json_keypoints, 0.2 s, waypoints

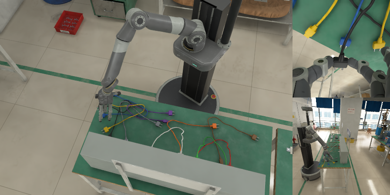R 697 -264 888, 29 -20 -93, 54 84 -1, 29, tips 0 -28 175, 30 95 177, 0 24 177, -30 95 177. Base. Camera 1091 554 2471, -35 -35 -87, -64 77 -5
{"arm": {"points": [661.5, -240.4, 1000.5, 683.5, -284.8, 888.5, 710.0, -243.9, 888.1], "thumb": [0.0, -28.2, 174.7], "index": [30.3, 94.7, 176.7], "middle": [0.0, 23.8, 176.8], "ring": [-30.3, 94.7, 176.6]}, "base": [0.0, 0.0, 0.000]}

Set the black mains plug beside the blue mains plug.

{"arm": {"points": [650.5, -250.5, 969.8, 669.4, -294.2, 858.3, 692.7, -269.8, 857.8], "thumb": [0.0, 6.5, 158.7], "index": [30.3, 95.3, 176.3], "middle": [0.0, -27.0, 147.0], "ring": [-30.3, 95.2, 176.2]}}
